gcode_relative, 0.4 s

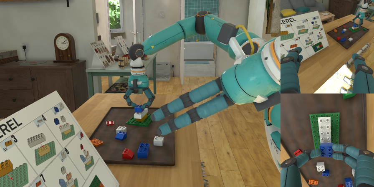R 394 -546 74, -1 0 -100, -85 53 1, 25, tips 0 -23 130, 12 19 130, -12 19 130. L 426 86 281, 42 -70 -58, -86 -51 -2, 126, tips 0 75 145, 12 -74 147, -12 -74 147. Base. Camera 590 458 423, -19 -94 -27, -98 20 -3

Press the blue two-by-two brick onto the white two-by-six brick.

T1 G91 G1 X2.5 Y-0.7 Z-6.1 A-3.1 B-5.2 C0.6 S10.4
